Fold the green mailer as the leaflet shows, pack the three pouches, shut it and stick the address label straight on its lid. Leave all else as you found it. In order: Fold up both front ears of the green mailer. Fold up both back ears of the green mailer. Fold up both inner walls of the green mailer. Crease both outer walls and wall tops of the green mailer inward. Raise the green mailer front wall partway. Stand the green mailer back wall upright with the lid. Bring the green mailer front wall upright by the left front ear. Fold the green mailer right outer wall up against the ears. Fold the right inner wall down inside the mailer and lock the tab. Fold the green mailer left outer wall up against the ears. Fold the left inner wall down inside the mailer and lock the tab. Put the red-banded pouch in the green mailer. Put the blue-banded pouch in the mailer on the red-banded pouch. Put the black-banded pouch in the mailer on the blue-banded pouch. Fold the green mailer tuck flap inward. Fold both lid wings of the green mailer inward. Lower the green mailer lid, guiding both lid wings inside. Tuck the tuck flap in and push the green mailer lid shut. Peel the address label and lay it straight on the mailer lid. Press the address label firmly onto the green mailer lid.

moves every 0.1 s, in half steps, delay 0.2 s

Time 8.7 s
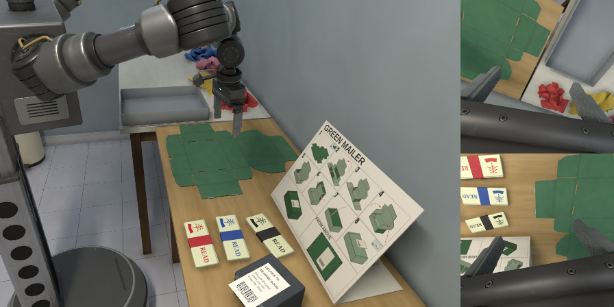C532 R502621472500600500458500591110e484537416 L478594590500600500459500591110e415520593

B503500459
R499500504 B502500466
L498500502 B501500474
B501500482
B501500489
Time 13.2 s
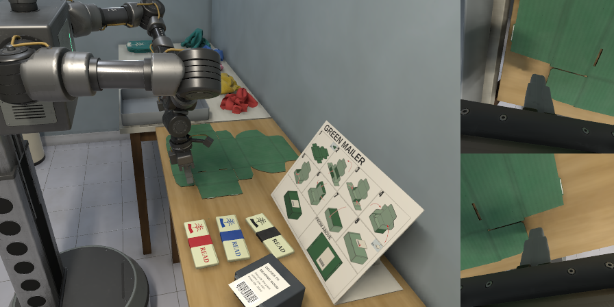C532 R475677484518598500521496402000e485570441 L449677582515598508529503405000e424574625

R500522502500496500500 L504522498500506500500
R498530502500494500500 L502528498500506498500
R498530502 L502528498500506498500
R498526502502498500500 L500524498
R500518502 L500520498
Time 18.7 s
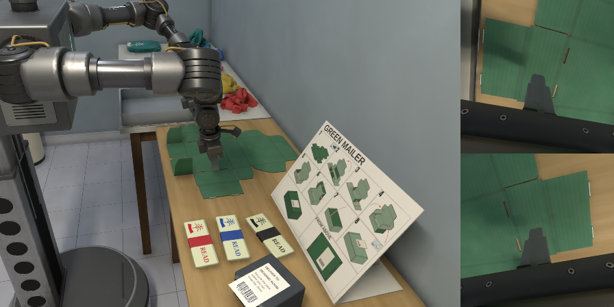C532 R501674499515598510526506404000e485570442 L479674581518598498526493404000e429572619

R595516495494500497500 L580516552508500501500
R585524494492500495500 L570524545508500501500
R568532498492500495500 L557532535508500501500
R538536502492500497500e486546539 L532536519508500501500
R514532503494500497500 L514534505506500501500
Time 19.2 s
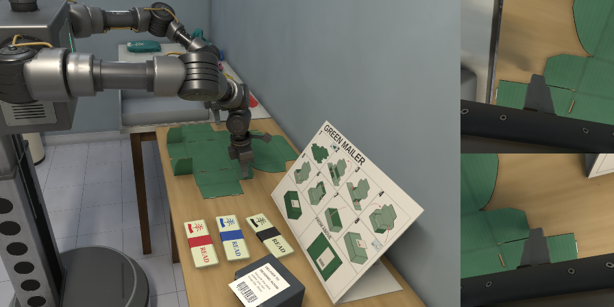C532 R524680498516599504526500403000e483577452 L498679594516599505526500403000e437578608

R502520502 L502520498504500500500
R500506502 L500506496
R495500512 L501500488
R492500519 L504498480
R495500516 L503498484
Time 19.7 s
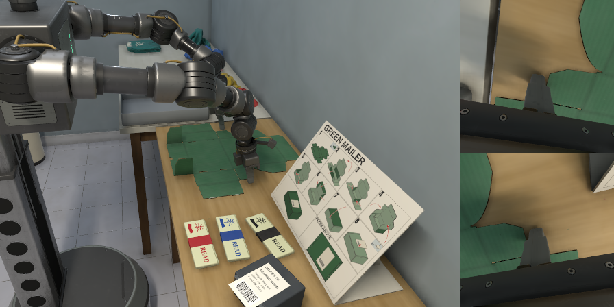C532 R526684499518598501526497403000e482582457 L500684594516598508526504403000e440582603

hold
hold
R500494504 L503494494
R500490502 L503490494
R498484502506500501500 L501484492494500497500
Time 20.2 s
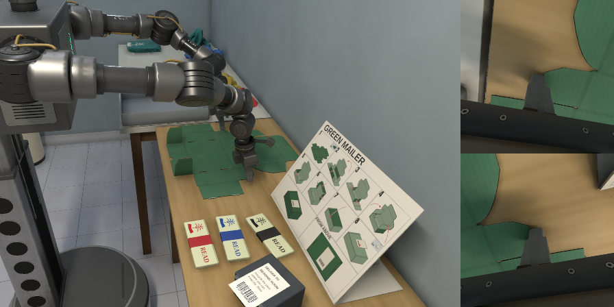C532 R525684501518598501526496403000e481582458 L501684593516598508526504403000e440582602

R498480504512500503500 L501480492488500497500
R497474508516500505500 L501476492482500496500
R497472510520500506500 L503472490480500494500
R497470514522500506500 L503470486478500494500
R494468520522500506500 L504468480478500494500
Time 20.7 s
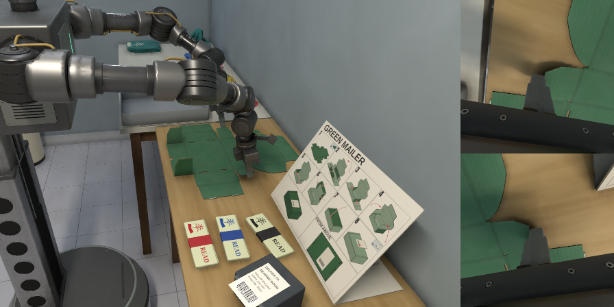C532 R525679501515598511526507404000e484579450 L501678591519598498526493404000e437579608

R491466527514500503500 L507468472486500497500
R491468535 L509470465
R488476545 L512478455498500500500
R487486551 L513488449
R487496551 L513498447
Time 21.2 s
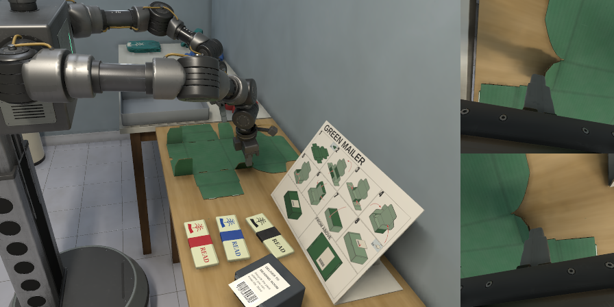C532 R523670509512597521525517405000e484575448 L503670584522597488526483405000e436575610

R487504551502500500500 L515504447
R485510549 L515512449
R488516543 L512518455
R490522539 L510524459e517514465
R491524535 L509526467e517516467
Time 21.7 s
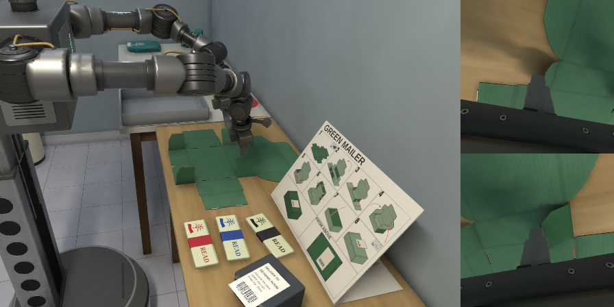C532 R519672522512597521525518405000e481578460 L507671570521597488526483405000e441577601

R491528529 L507528470e513518471
R494530524 L506528476
R497528516 L505526484
R497524512 L503526488
R497520508 L501520492
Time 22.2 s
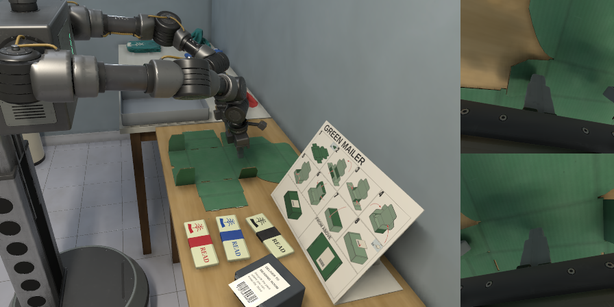C532 R518679530512597521525518405000e477584468 L509679563521597488526483405000e444582594

R500512502 L500512498
R500508500 L500510498
R500508498 L500508496
R501506492 L501506492
R501502484 L503502486
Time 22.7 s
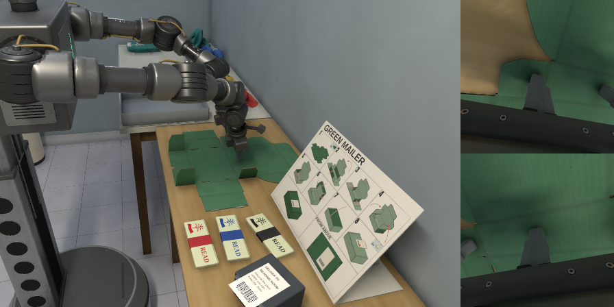C532 R517683531512597521525518405000e476587470 L509683562521597488526483405000e445585592

R502500476 L504500474
R505500468 L505500468
R507500470 L505500470
R504500478 L504500480
L501500490
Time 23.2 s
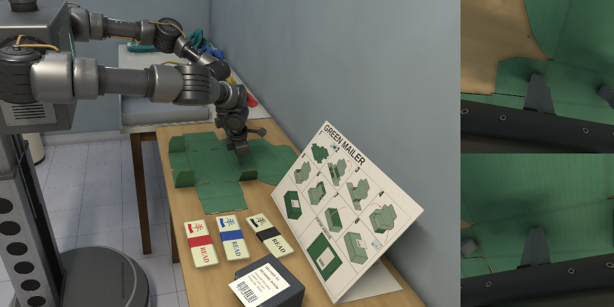C532 R518683525512597521525518405000e479586464 L510683556521597488526483405000e446586588

R500500498
hold
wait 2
R500504500 L500502500
R500506502 L500504500
R499506506 L500504504
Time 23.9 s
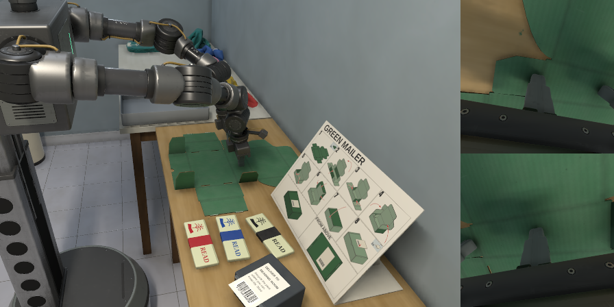C532 R518683523512597521525518405000e479586463 L510683555521597488526483405000e446586587

R497504512 L497504512
R494504522500498500500 L494504522
R493504531 L491504531500498500500
R492506539500498500500 L491504537
R490506541500498500500 L490504541500498500500
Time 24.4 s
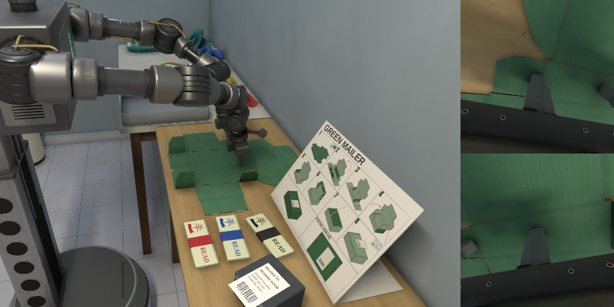C532 R518683526512597521526517405000e478587467 L509683557522597488526482405000e445586590

R490506539 L490504541
R493506533502498500500 L493504535502498500500
R496506526 L494504526
R496506518 L496504518
R499506512
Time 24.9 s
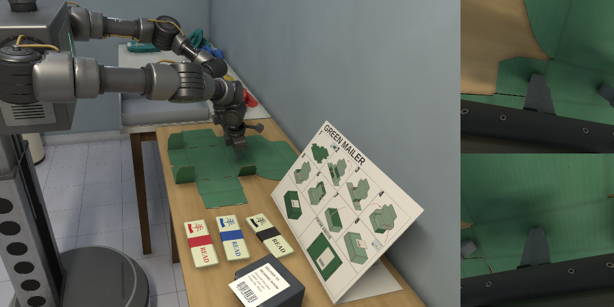C532 R516683535512597521528517405000e473589476 L507683566522597488527482405000e443585597

hold
hold
R500504502
hold
hold
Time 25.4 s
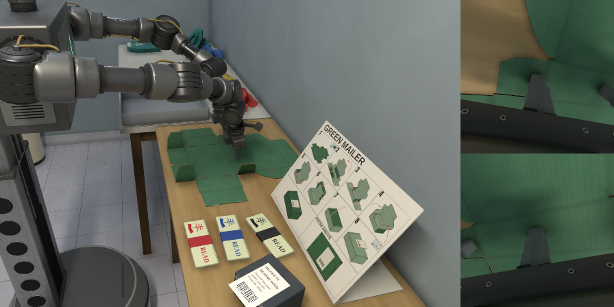C532 R516683537512597521528517405000e473589477 L507683568522597489527483405000e442585597

R500486502
R500464502
R502436498500500500500
R503418488 L500502502500498500500
R514422459498500500500e529430450
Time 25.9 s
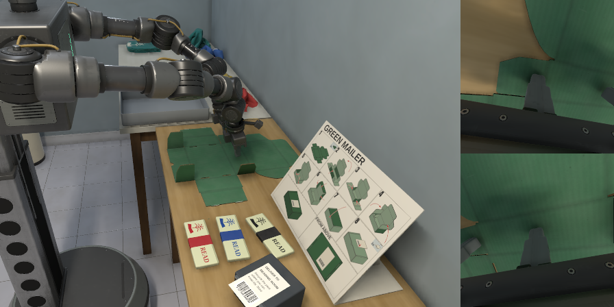C532 R515678537512597522528518406000e475583474 L507683568522597489527483405000e442585598

R521446430496500500500 L500502500500500500500
R525472408496500500500
R528492398496502500500
R528500394494502499500
R528502398
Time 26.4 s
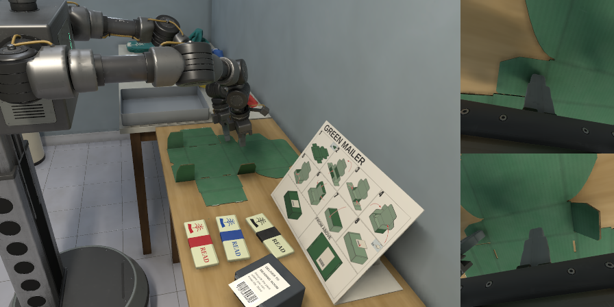C532 R520664521513597519528515405000e483571456 L506683568522597489528483406000e442585598

R525510408
R521524424502500502500
R512534455504502502500
R505536488508502503500
R497524510
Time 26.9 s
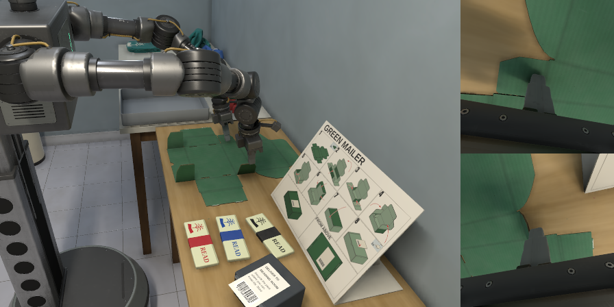C532 R526667496513598518527514405000e486572438 L506683568522597489528483406000e442585598

R494508524
R491494537
R488490547
R485494553
R485502553e492500545
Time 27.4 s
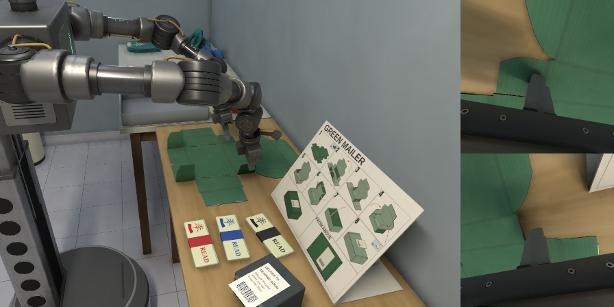C532 R525670502512597521526517405000e485575442 L506683568522597489528483406000e442585598

R488512547e492506545
R488518545
R488524539
R491526535
R493528530
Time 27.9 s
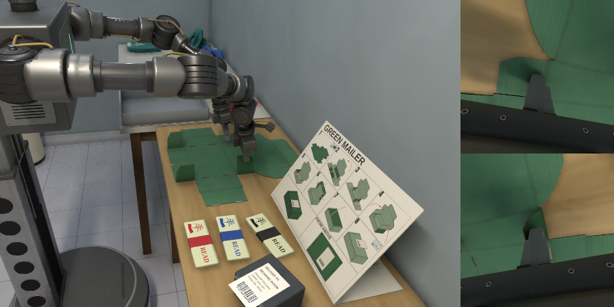C532 R521672515512597521526517405000e483578454 L506683568522597489528483406000e442585598

R494530524
R494528518
R497526512
R497520508
R500512504
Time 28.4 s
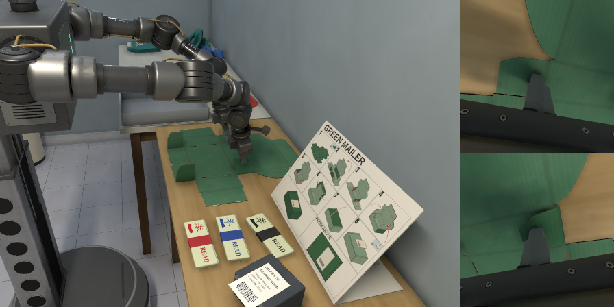C532 R520680521512597521526517405000e480584461 L506683568522597489528483406000e442585598

R500506502
hold
hold
R500506502 L500486502504500500500
R500510504 L499470510508500503500
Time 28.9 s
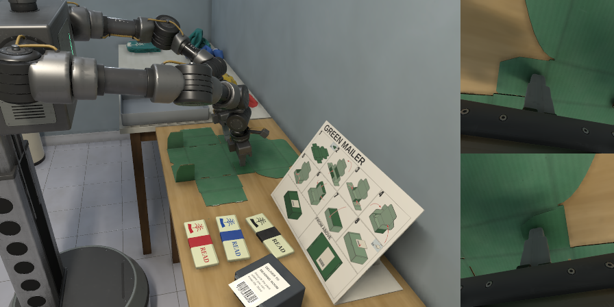C532 R519682522512597521526517405000e480585462 L506683568522597489528483406000e442585598

R500512502 L493468537512502503500
L484480567518502506500
L480500583520502506500
L483520577518502506500
L490532547514500505500
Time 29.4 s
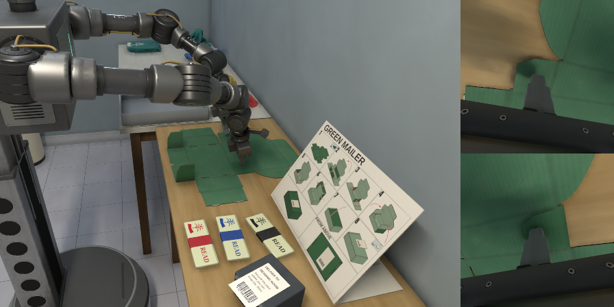C532 R519682522512597521526517405000e480585462 L504677578519598499527494404000e441579601

L499534514508500503500
L502524500504500502500
hold
L504502496
L505500492
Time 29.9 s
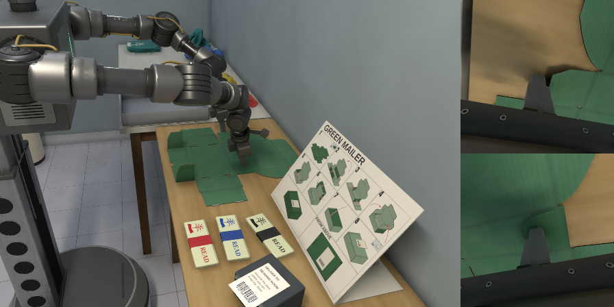C532 R519682522512597521526517405000e480585462 L502684586516598508527503404000e442583599

L505500488
L505500486
L505500490
hold
L502496496
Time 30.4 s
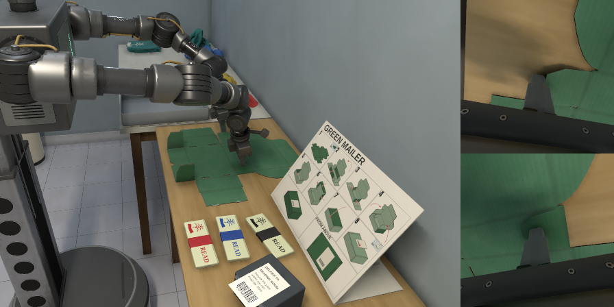C532 R519682522512597521526517405000e480585462 L502684584516598508527504404000e443583597

L502492496
L502488496494500497500
L502484496488500497500
L502478496484500497500e487482531
L503476494482500496500e485482533
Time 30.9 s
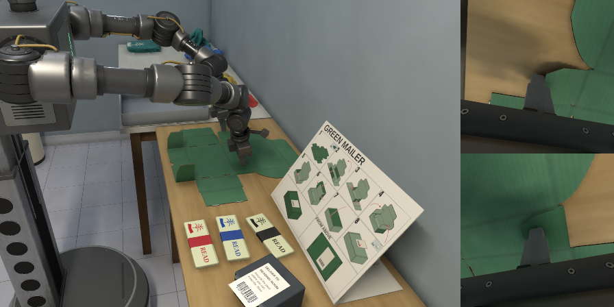C532 R519682522512597521526517405000e480585462 L502681583517598506527501404000e442581600

L505474490480500494500e481484536
L507472485478500494500
L508470477486500497500
L511470469
L514476459
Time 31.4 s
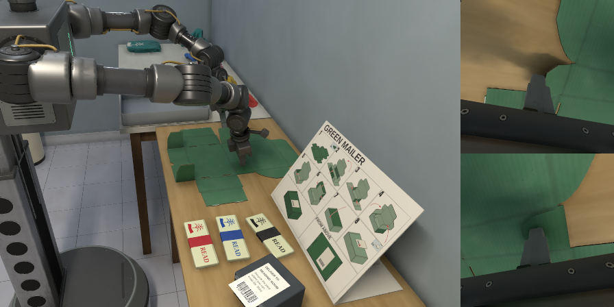C532 R519682522512597521526517405000e480585462 L503674580521597489527483405000e438577607

L517486451
L517498447
L517506449
L514514453
L514520457
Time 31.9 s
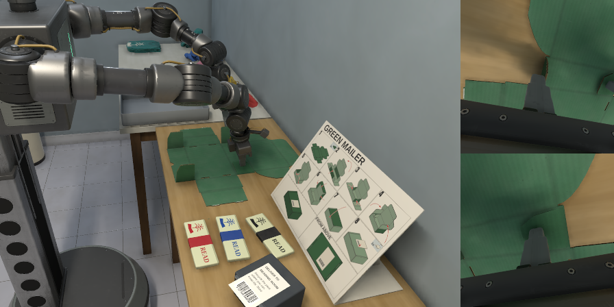C532 R519682522512597521526517405000e480585462 L507669568521597489527483405000e442575599

L514524461
L511526465
L509530471
L508532477
L507530485
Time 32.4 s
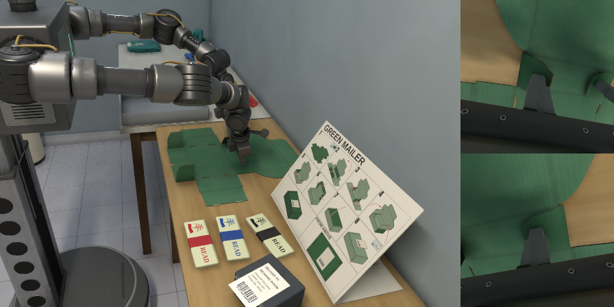C532 R519682522512597521526517405000e480585462 L510675557521597489527483405000e446581590

L505528488
L505520494
L502514496
hold
L502504500
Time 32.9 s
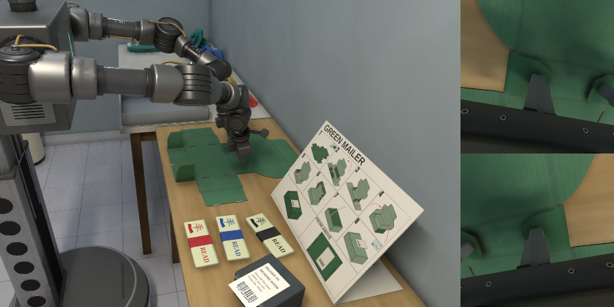C532 R519682522512597521526517405000e480585462 L511681553521597489527483405000e447585586

hold
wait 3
L502504502
L504504502
hold
hold
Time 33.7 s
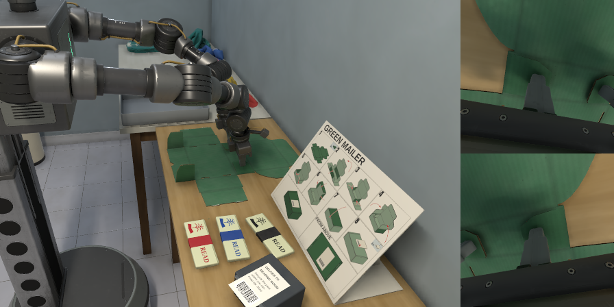C532 R519682522512597521526517405000e480585462 L511682553521597488527483405000e447586585

hold
R503496494 L499490512
R506480482 L496474524
R512456461 L490458545
R512444441498498500500 L479450558502500500500
R501452424494498497500 L458456562506500501500
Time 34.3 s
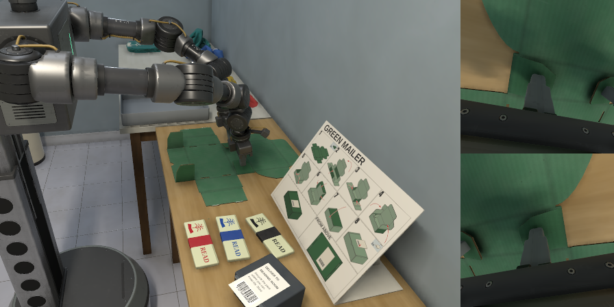C532 R520679520512597521526517405000e482581457 L510678557521597488527483405000e445581591

R484470416492500497500 L440474561510500503500e472462564
R466492414490500497500 L425496555510500505500
R456508412490500499500 L419508553510500503500
R463514406490500499500e505486428 L420516563508500503500
R475516399490500499500e501490428 L427516574508500503500
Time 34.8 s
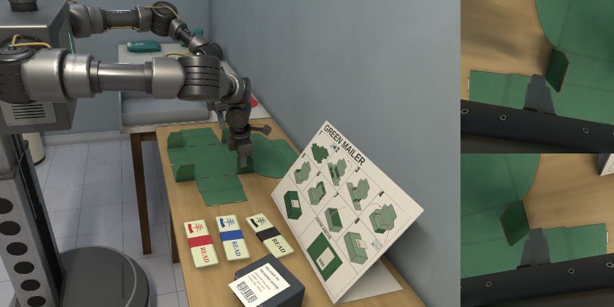C532 R516671498515598515527510404000e486573436 L496671573520598495527490404000e436573609

R481518398492500499500e497494425 L433518578508500503500
R483520400492500499500 L435520574508500503500
R486528412490500497500 L442528563510500505500
R486540432490500497500e494530461 L455538548510500505500
R493542465492500497500e496542482 L475542528508500503500
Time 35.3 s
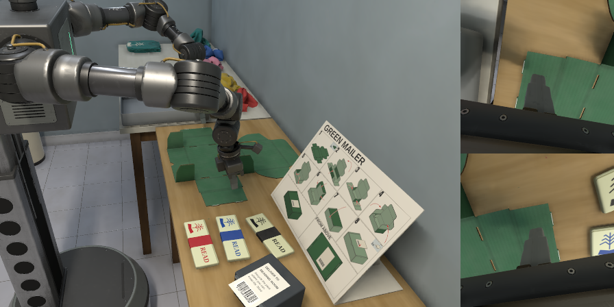C532 R510676471516598507527502404000e485572418 L477676593518598503527498404000e424574624

R497538490494500499500 L491538507506500501500
R498524500 L500524500
R500508502 L500508498
R497502510 L503502490
R494502518 L506502482
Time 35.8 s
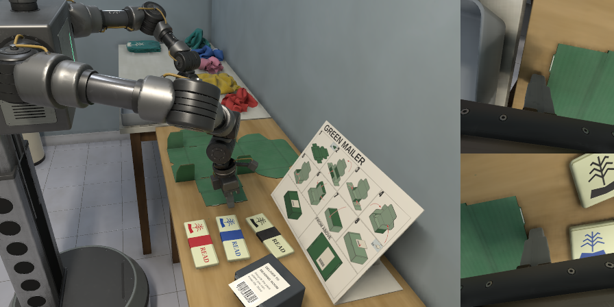C532 R509684465518598502527497404000e484579416 L472684597516598508527503404000e424578624

R494502518 L506502482
R497500508
R499496506 L503496494
R499490506 L503490494
R499482506 L503482494496500500500
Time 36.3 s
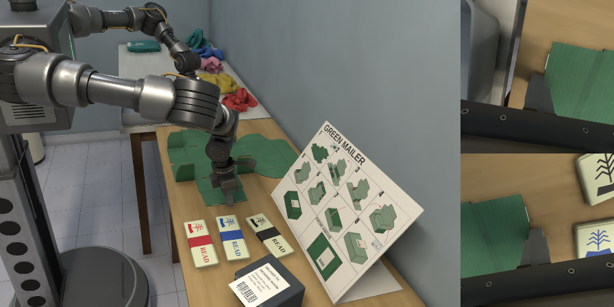C532 R508684467518598501527496404000e485579418 L473684595516598509527504404000e426578623

R497478506504500500500 L503478492494500499500
R497474510508500501500 L503474490494500497500
R497470512510500503500 L503472486492500497500e495478506
R496468518510500503500 L506468482490500497500e493478507
R496468524508500503500 L508466477490502497500
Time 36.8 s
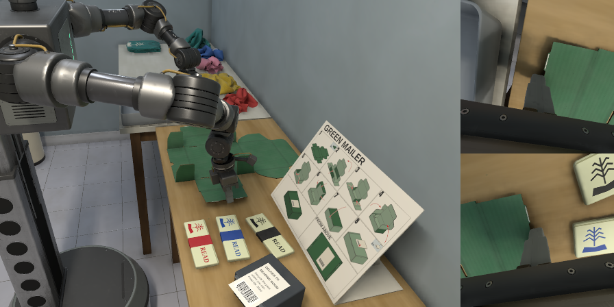C532 R508679467517598503527499404000e484575415 L473679595517598507528502404000e424575624

R493466533508500503500 L511466469
R490468541 L512470461494500499500
R488476547506500501500 L515476451494500499500
R485488555 L517486443494500497500
R484500559506500503500 L517500441494500497500
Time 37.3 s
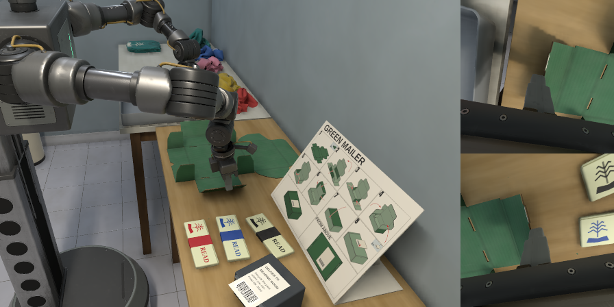C532 R506670473516598508527503404000e485571417 L474671589518598502527497404000e425570623

R487506555 L517506443
R487512549 L515514451496500500500
R488518543502500500500e502514540 L512518457
R491526535e501514532 L509526465
R493530530 L509530471
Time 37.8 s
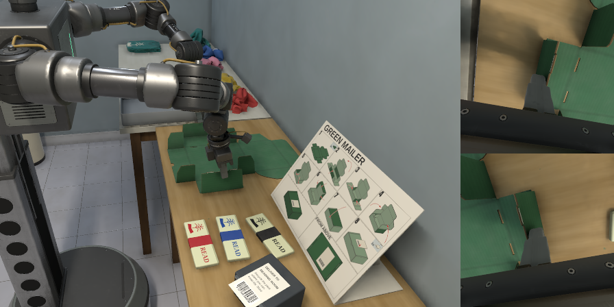C532 R502671487515598511527506404000e486573428 L478671575519598498527493404000e432573616

R494532522 L506532476
R497530514 L505530484
R497526508 L503528492
R499524506 L502526496
R500522504 L500522498
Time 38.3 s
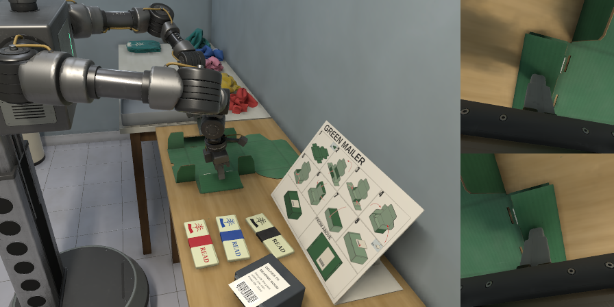C532 R501679494515598511527507404000e485579434 L480679568519598498527493404000e435579611

R500518502 L500516500
R500510500 L500510500
hold
hold
hold
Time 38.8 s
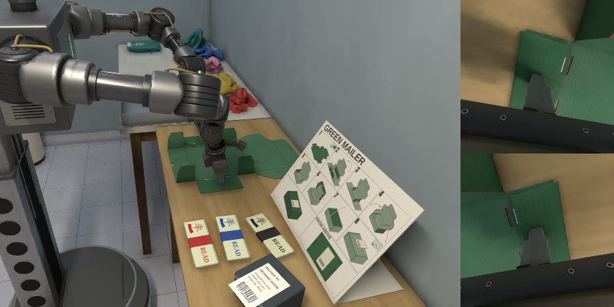C532 R500682495515598511527507404000e485581435 L480682568519598498527493404000e436581610

R503488494504500500500 L500490504496500500500e495486510
R503472488510500503500 L499472508492500497500
R509454473512500503500 L496452520488500497500
R512446457510500503500 L491446535488500497500
R518466437502500500500 L485468557498500500500
